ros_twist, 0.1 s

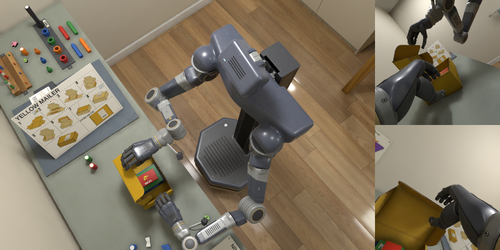R 572 -15 1120, 73 0 -68, 68 0 73, 50, tips 15 14 124, 21 80 125, 4 80 125, -13 80 121, -28 82 110. L 530 152 947, 2 -65 -76, -1 76 -66, 40, tips 15 -19 124, 21 -75 125, 4 -75 125, -13 -75 121, -27 -77 110. Base. Camera 474 380 2372, -14 -32 -94, -85 53 -5

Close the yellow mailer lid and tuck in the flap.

right_twist: {linear: {x: 0.053, y: 0.048, z: 0.121}, angular: {x: -0.05, y: 0.63, z: 0.20}}
right_gripper: {position: 0.056}
right_thumb: {thumb_x: 0.000, thumb_y: -0.012, thumb_z: -0.001}
right_index: {index_x: 0.000, index_y: 0.011, index_z: -0.001}
right_middle: {middle_x: 0.000, middle_y: 0.000, middle_z: 0.000}
right_ring: {ring_x: 0.000, ring_y: 0.010, ring_z: 0.000}
right_little: {little_x: -0.001, little_y: 0.011, little_z: 0.000}
left_twist: {linear: {x: 0.000, y: 0.000, z: 0.000}, angular: {x: 0.00, y: 0.00, z: 0.00}}
left_gripper: {position: 0.025}
left_thumb: {thumb_x: 0.000, thumb_y: 0.000, thumb_z: 0.000}
left_index: {index_x: 0.000, index_y: 0.000, index_z: 0.000}
left_middle: {middle_x: 0.000, middle_y: 0.000, middle_z: 0.000}
left_ring: {ring_x: 0.000, ring_y: 0.000, ring_z: 0.000}
left_little: {little_x: 0.000, little_y: 0.000, little_z: 0.000}
cmd_vel: {linear: {x: 0.000, y: 0.000}, angular: {z: 0.00}}
